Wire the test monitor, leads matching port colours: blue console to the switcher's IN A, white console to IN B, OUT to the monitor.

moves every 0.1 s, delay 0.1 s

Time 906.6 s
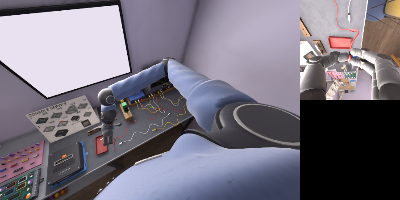C552 R422677305467593481536493407002t500486659i515510660m485512661e529595390 E471552

R555498536498508497500e579487504
R555502534499508498500e579487498
R553503531499507498500e579489493
R555504531499507498500e580489487
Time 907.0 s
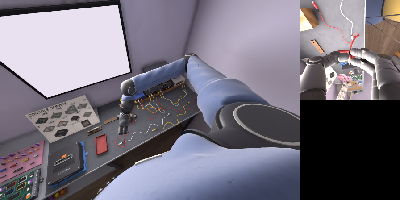C552 R446677321467593483523490403002t500486659i515510660m485512661e562590392 E471552

R554504530499507498500e578487483
R554504530499507498500e576486478
R554503531499507498500e575483474
R555504532500508499500e575481469
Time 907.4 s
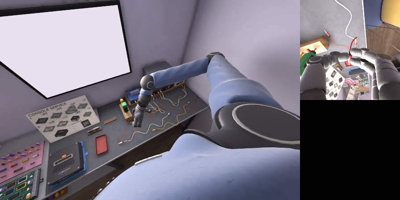C552 R470679335468593484512488402002t500486659i515510660m485512661e595585384 E471552

R556504532500508499500e573480465
R557504532499508498500e567480463
R556503533499508498500e560479462
R556504533499508498500e554477462
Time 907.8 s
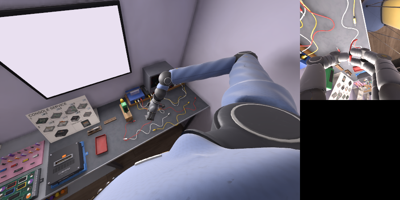C552 R495682350468594487500486401002t500486659i515510660m485512661e624577370 E471552

R556504532499508498500
R557505533499508498500
R557505533499509498500
R557504533499510498500
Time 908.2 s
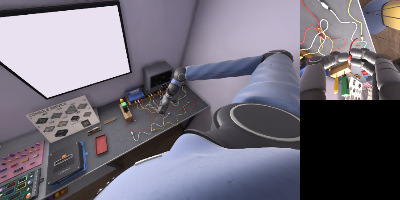C552 R520684365468594489488485402002t500486659i515510660m485512661e645567354 E471552

R556504533499510498500
R556505534500510498500
R556505534500509498500
R556505533499509498500
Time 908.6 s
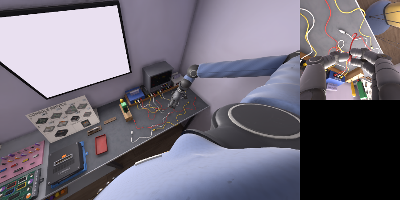C552 R545687380469595492473483405002t500486659i515510660m485512661e657560340 E471552

R555505532499510498500
R551506538499512497500
R542510543499515497500
R513515545498519496500
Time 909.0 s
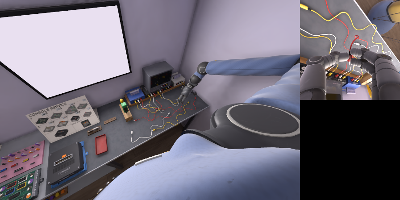C552 R568690397471595495457482411002t500486659i515510660m485512661e662556333 E471552

R478519544498521496500e473520537
R454521541498521495500
R444521540499521495500
R445521537499519496500
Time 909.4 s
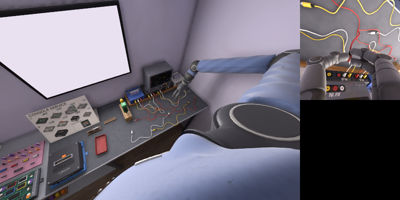C552 R559699416474597498432481429002t500486659i515510660m485512661e652563345 E471552

R452521537499518496500
R463521537499515497500
R474520536500512498500e460520529
R486516529500508498500e470514520
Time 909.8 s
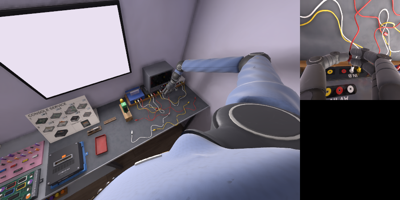C552 R542709433479598501416482449002t500486659i515509660m485512661e634575362 E471552

R493511522501504499500e478511514
R497506512501502499500
R498501503
hold
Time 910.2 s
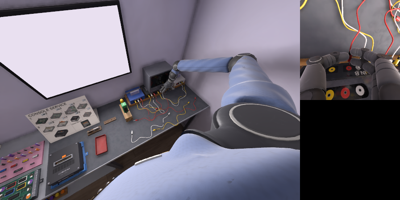C552 R539714441480598501413483454002t500486659i515509660m485512661e625579369 E471552

hold
hold
hold
R499498499500500501500
hold
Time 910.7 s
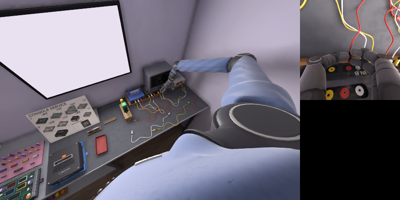C552 R539714441480598502413484454002t500486659i515509660m485512661e624579369 E471552

hold
R499497500i500486490m500484491
R498497502
R497497504500501500500
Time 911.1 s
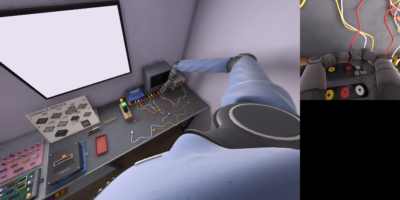C552 R539714441480598502413483454002t500486659i515509660m485512661e624579369 E471552

R497497504
R497499504501501500500
R496500503
R496499503
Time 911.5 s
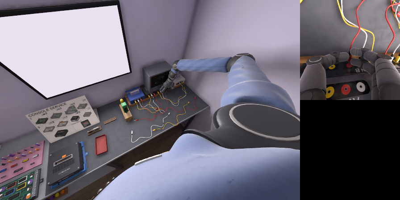C552 R538714444479598502412483455002t500486659i515509660m485512661e623579370 E471552

R497498504
R497498505
R495498507
R495497508
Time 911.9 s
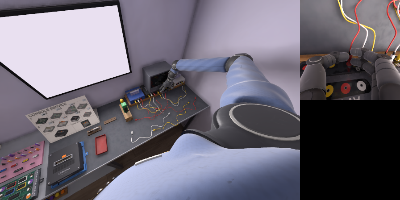C552 R537714446479598503412483455002t500486659i515509660m485512661e621580371 E471552

R494497509
R495497508
Rt500518488i500486491m500482490
hold
